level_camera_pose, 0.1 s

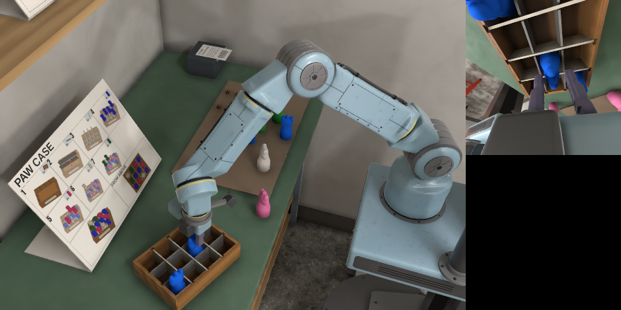R -77 971 748, -1 100 1, -72 -2 69, 32. Base. Camera 1866, 0 68 73, 100 -1 0
R481743437499600501428498569032 B500500500

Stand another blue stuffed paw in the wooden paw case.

R482734440499600501431498572035
